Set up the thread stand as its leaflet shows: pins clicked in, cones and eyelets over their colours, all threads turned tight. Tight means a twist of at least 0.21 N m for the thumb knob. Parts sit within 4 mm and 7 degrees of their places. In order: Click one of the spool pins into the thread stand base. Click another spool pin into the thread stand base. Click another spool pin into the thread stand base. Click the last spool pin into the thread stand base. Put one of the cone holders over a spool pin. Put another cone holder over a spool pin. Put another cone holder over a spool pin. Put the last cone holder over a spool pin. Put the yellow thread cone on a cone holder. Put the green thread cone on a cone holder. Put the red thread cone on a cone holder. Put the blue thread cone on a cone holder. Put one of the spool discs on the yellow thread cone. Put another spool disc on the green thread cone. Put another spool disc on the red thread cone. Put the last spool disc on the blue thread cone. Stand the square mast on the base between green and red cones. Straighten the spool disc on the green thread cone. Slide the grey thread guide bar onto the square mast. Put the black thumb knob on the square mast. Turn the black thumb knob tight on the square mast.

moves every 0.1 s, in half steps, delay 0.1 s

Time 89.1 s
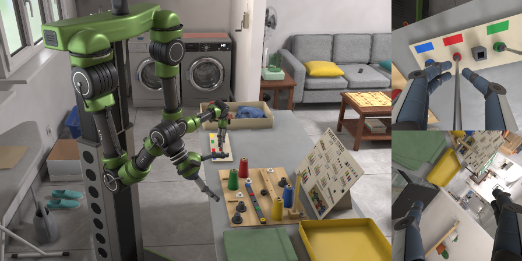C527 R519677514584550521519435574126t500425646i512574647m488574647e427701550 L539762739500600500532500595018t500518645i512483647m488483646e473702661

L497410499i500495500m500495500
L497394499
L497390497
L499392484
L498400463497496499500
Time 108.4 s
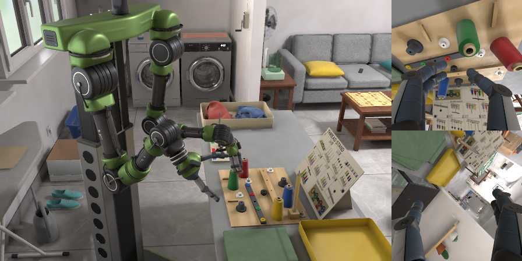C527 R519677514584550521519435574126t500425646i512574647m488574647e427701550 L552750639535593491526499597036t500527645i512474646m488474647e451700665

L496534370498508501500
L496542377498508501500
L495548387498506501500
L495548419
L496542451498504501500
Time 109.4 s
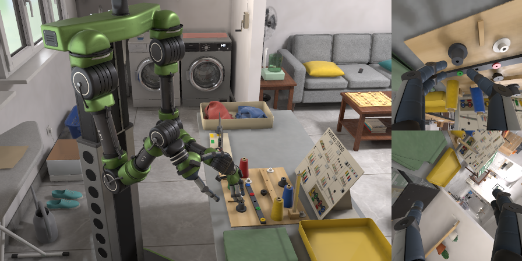C527 R519677514584549521519435574126t500425646i512574647m488574647e427701550 L551765605534593489533500595036t500527645i512474646m488474647e468702657

hold
hold
L499500503
L501500504
hold
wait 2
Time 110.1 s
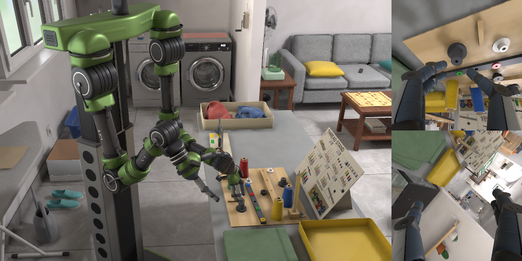C527 R519677514584549521519435574126t500425646i512574647m488574647e427701550 L551765605534593488533500594036t500527645i512474646m488474647e468702657

L499510503
L497524503
L497540503
L499546503
L498542501
L498532501
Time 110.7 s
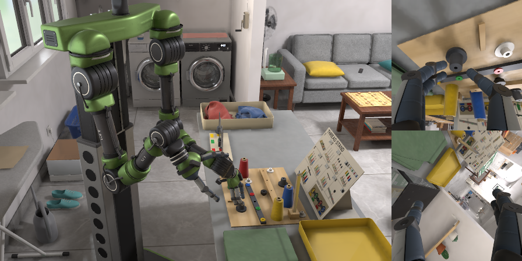C527 R519677514584549521519435574126t500425646i512574647m488574647e427701550 L551771606534593489533500595036t500527645i512474646m488474647e468702657

L498518501
hold
hold
L499500503
hold
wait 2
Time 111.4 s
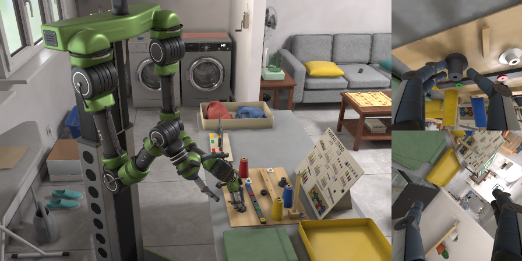C527 R519677514584549521519435574126t500425646i512574647m488574647e427701550 L551775606534593488533500594036t500527645i512474646m488474647e469702656

Lt500492500i500508500m500505500
Lt500490500i500510500
Lt500496500i500505500m500505500
Lt500496500i500505500m500505500
Lt500501500i500500499m500505500
Lt500498499i500502499m500501499
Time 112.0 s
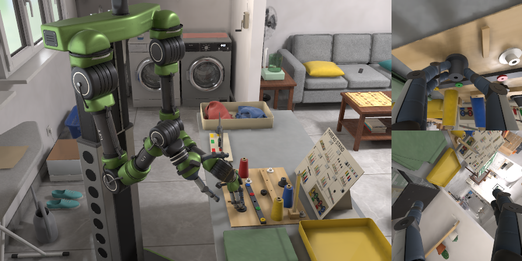C527 R519677514584549521519435574126t500425646i512574647m488574647e427701550 L551775606534593488533500594022t500520646i512481647m488480647e469702656

Lt500494498i500504499m500503499
Lt500494498m500501499
Li500504499m500503499
hold
Lt500495499i500505499m500504499
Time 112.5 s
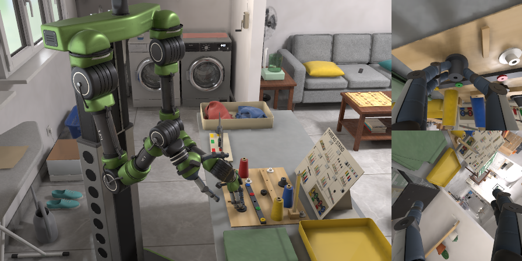C527 R519677514584549521519435574126t500425646i512574647m488574647e427701550 L551775606534593488533500594021t500519645i512482646m488480646e469702656

hold
hold
L498482501t500494498i500505498m500505498
L499462503i500506498m500505499
L498430513
L499408528498500501500
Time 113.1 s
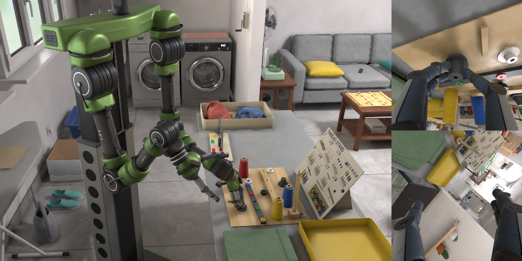C527 R519677514584549521519435574126t500425646i512574647m488574647e427701550 L551773606534593488533500595020t500519645i512482646m488481646e468702657

L498400556497500503500t500494498
L499406583495500504500t500493498i500506498m500505498
L498420606495500504500t500492498i500507498m500506498
L500430616495500504500
L500440623497498503500
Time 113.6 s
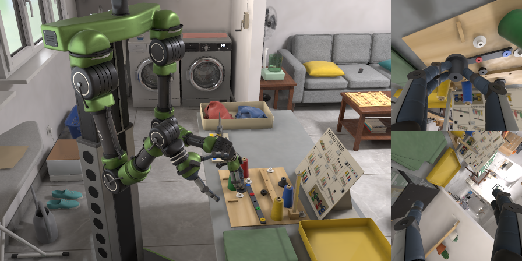C527 R519677514584549521519435574126t500425646i512574647m488574647e427701550 L551754618532594486533503594020t500519645i512482646m488481646e460702663

L500446623498496501500
L497452626500494500500
L495454627502492499500
L494456629502490499500
L494458629501488497500
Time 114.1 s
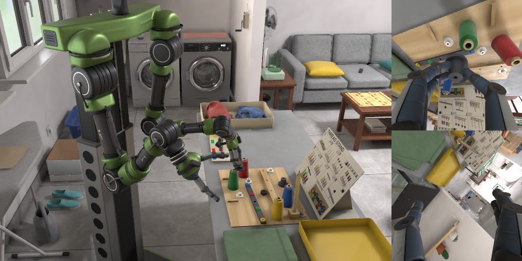C527 R519677514584549521519435574126t500425646i512574647m488574647e427701550 L551742645530594484530506595020t500518645i512482646m488481646e448700663

L492464630500486500500
L490466630502484499500
L487468629502484499500
L485470630502484499500
L484474630501484497500
